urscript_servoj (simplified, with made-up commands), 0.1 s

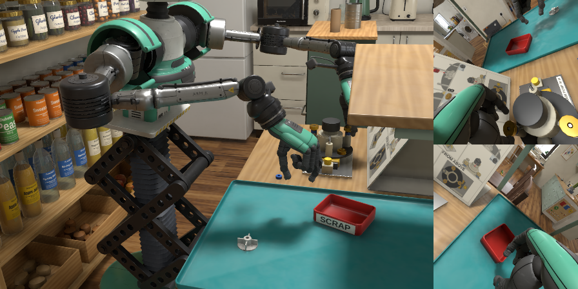R joints 81 78 -75 111 66 -59 35, 533 -329 102, 0 -1 -100, 100 5 0, 22, tips 15 21 124, 15 73 125, 6 43 74, -10 40 66, -21 39 60. L joints 87 23 -78 70 89 -59 -19, 612 -3 94, 0 1 -100, -47 88 1, 23, tips 6 -18 124, 15 -68 125, 6 -43 74, -10 -40 66, -22 -39 60. Torso joints 240. Base. Camera 683 -1208 558, -33 86 -39, 94 34 -5
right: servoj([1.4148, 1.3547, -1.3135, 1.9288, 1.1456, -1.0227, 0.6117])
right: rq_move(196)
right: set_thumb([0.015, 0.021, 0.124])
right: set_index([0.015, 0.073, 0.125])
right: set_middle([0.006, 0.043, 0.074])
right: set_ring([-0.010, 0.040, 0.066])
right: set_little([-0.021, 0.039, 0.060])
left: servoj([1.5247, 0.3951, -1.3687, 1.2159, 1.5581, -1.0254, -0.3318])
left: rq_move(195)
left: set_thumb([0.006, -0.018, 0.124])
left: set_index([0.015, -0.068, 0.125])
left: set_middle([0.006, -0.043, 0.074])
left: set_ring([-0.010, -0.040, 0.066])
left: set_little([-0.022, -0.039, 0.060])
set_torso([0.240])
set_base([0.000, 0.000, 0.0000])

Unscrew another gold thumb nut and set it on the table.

right: rq_move(197)
right: set_middle([0.006, 0.044, 0.074])
left: servoj([1.5115, 0.4891, -1.3748, 1.3659, 1.5422, -1.0158, -0.2690])
left: rq_move(215)
left: set_thumb([0.017, -0.026, 0.124])
left: set_middle([0.006, -0.044, 0.074])
left: set_ring([-0.010, -0.040, 0.067])
left: set_little([-0.021, -0.040, 0.059])
set_base([0.000, 0.000, -0.0010])
